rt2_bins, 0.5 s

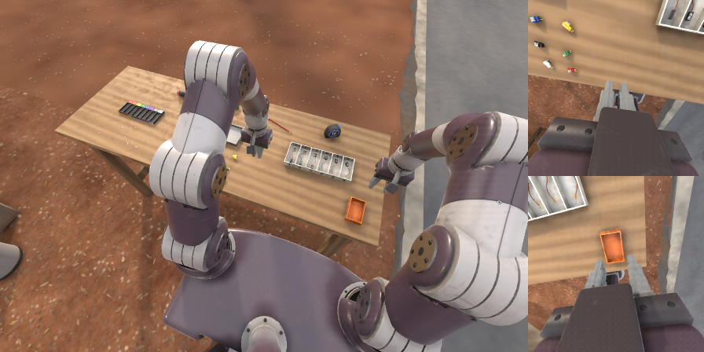R 466 -218 180, 1 1 -100, -1 -100 -1, 38. L 446 219 183, -1 0 -100, 1 -100 0, 12. Camera 5 24 839, 47 18 -86, 36 -93 0

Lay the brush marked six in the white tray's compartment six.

0 125 126 130 128 128 128 143 128 128 128 128 128 128 224
